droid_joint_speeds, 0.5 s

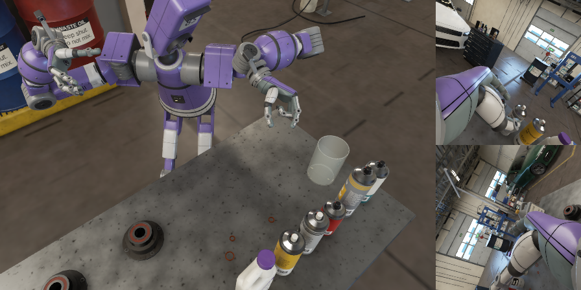R joints 98 57 -10 130 -94 66 -52, 401 -117 1401, 15 99 8, 98 -13 -18, 96, tips 15 -12 123, 21 106 124, 4 106 125, -13 107 122. L joints 54 111 10 140 62 -95 156, 415 394 1276, 89 5 -46, 5 -100 -1, 26, tips 15 -17 124, 16 -73 125, 6 -44 74, -10 -40 66. Torso joints 415. Camera 984 292 1843, -64 -8 -77, -12 99 0

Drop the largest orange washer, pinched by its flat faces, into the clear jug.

[0.00, 0.00, 0.00, 0.00, 0.00, 0.00, 0.00, 0.00, 0.000, 0.000, 0.000, 0.000, 0.000, 0.000, 0.000, 0.000, 0.000, 0.000, 0.000, 0.000, -0.96, 0.19, 0.25, -0.38, -0.03, 0.65, -0.04, 0.89, 0.000, -0.009, 0.000, -0.002, 0.004, 0.000, 0.000, 0.000, 0.002, 0.000, 0.000, -0.001, 0.000]
